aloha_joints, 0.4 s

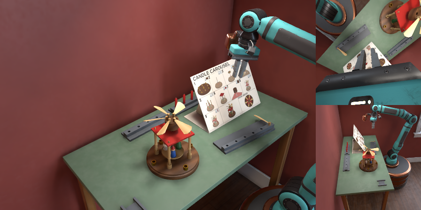R joints -4 -23 100 9 99 38, 411 59 373, 6 16 -99, 53 83 17, 16. Camera -178 1022 961, 63 -55 -56, -68 -74 -4
[-0.072, -0.396, 1.738, 0.154, 1.721, 0.662, 0.14]

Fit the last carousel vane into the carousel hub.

[0.195, -0.494, 1.895, 0.099, 1.611, 1.378, 0.17]
